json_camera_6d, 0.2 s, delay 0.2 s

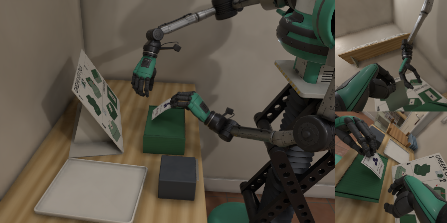R -78 -83 1211, -2 78 63, -36 58 -73, 30, tips 15 24 124, 21 69 126, 4 70 125, -13 70 122, -28 72 109. L 29 -38 1112, -86 -4 51, 23 86 46, 0, tips 16 -43 124, 21 -54 125, 4 -53 126, -12 -52 121, -27 -51 110. Base. Camera 671, 4 -87 -49
{"right": {"position": [-0.078, -0.083, 1.211], "rotation": [0.934, 0.240, -0.264, -0.356, 0.581, -0.732], "gripper": 0.030, "thumb": [0.015, 0.024, 0.124], "index": [0.021, 0.069, 0.126], "middle": [0.004, 0.070, 0.125], "ring": [-0.013, 0.070, 0.122], "little": [-0.028, 0.072, 0.109]}, "left": {"position": [0.029, -0.038, 1.112], "rotation": [0.453, -0.513, 0.729, 0.233, 0.858, 0.458], "gripper": 0.000, "thumb": [0.016, -0.043, 0.124], "index": [0.021, -0.054, 0.125], "middle": [0.004, -0.053, 0.126], "ring": [-0.012, -0.052, 0.121], "little": [-0.027, -0.051, 0.110]}, "base": [0.000, 0.000, 0.000]}

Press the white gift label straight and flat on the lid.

{"right": {"position": [-0.077, -0.082, 1.208], "rotation": [0.938, 0.228, -0.261, -0.346, 0.580, -0.737], "gripper": 0.030, "thumb": [0.015, 0.024, 0.124], "index": [0.021, 0.069, 0.126], "middle": [0.004, 0.070, 0.125], "ring": [-0.013, 0.070, 0.122], "little": [-0.028, 0.072, 0.109]}, "left": {"position": [0.029, -0.040, 1.116], "rotation": [0.454, -0.512, 0.729, 0.236, 0.858, 0.456], "gripper": 0.000, "thumb": [0.016, -0.052, 0.121], "index": [0.020, -0.049, 0.123], "middle": [0.004, -0.049, 0.124], "ring": [-0.012, -0.052, 0.121], "little": [-0.027, -0.050, 0.110]}, "base": [0.000, 0.000, 0.000]}
